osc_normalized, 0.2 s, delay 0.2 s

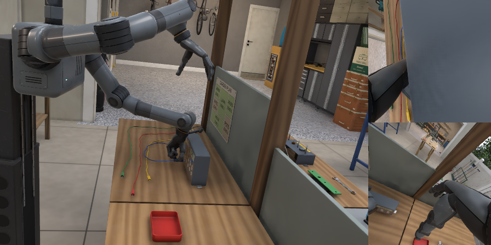R 586 21 511, 0 0 -100, 100 0 0, 96, tips 17 -13 122, 29 106 123, 6 107 125, -18 107 121. L 561 239 39, 15 -50 -86, 62 -63 47, 0, tips 17 -34 107, 25 -55 108, 6 -45 64, -14 -43 56. Base. Camera 588 -1210 705, -1 95 -30, 99 5 13

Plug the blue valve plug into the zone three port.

[0.000, 0.000, 0.000, 0.000, 0.000, 0.000, -1.00, 0.000, 0.000, 0.000, 0.000, 0.000, 0.000, 0.000, 0.000, 0.000, 0.000, 0.000, 0.000, 0.023, 0.005, 0.004, 0.000, 0.000, 0.000, 1.00, 0.000, 0.000, 0.000, 0.000, 0.000, 0.000, 0.000, 0.000, 0.000, 0.000, 0.000, 0.000, 0.000, 0.000, 0.000]
